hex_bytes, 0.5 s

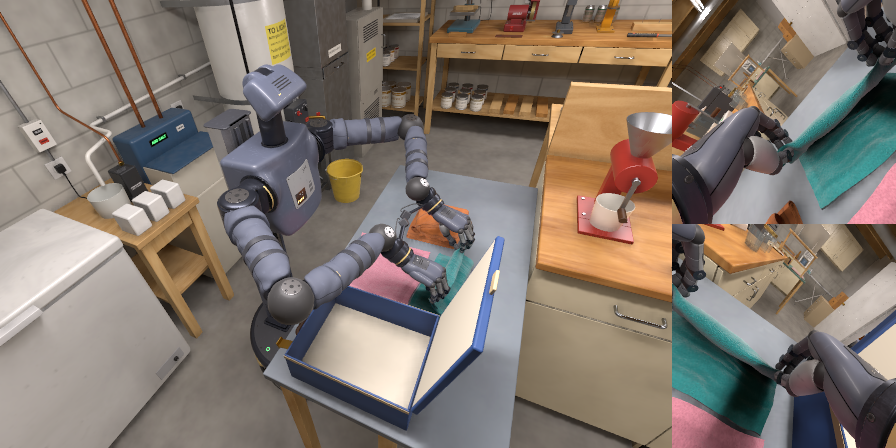R 208 776 608, 23 97 -12, 85 -26 -46, 0, tips 16 41 123, 21 57 126, 3 56 125, -12 50 122, -27 52 110. L 316 772 770, 31 94 -16, -65 33 68, 3, tips 16 -40 123, 21 -58 125, 4 -58 124, -12 -53 122, -28 -55 110. Base. Camera 854, -6 64 77, 100 9 0

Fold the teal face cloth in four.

8136DA8EF7B17F57DDFFF8008008008008008008008008008008008008008008008579498E08657E4802FFF800800800800800800800800800800800800800800800800800800
